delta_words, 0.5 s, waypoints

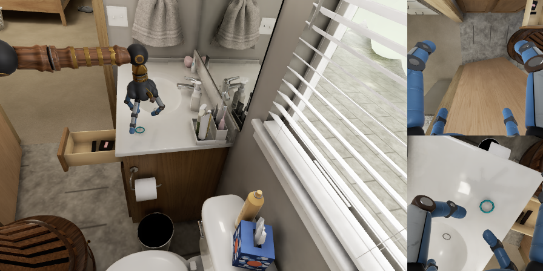R -180 672 849, 7 100 3, -98 6 19, 53, tips 0 -36 167, 146 0 158, 0 37 167, -146 0 158. L -842 171 1246, 0 100 0, 86 0 -51, 195, tips 0 110 179, 110 0 179, 0 -110 179, -110 0 179. Camera 909, 9 67 73, 99 -13 0

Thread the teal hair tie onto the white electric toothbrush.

R left 25 down 66 near 8 tipnear 2 tipleft 4 open 1t500500500i500500500m500500500r500500500 L right 0 tipaway 0
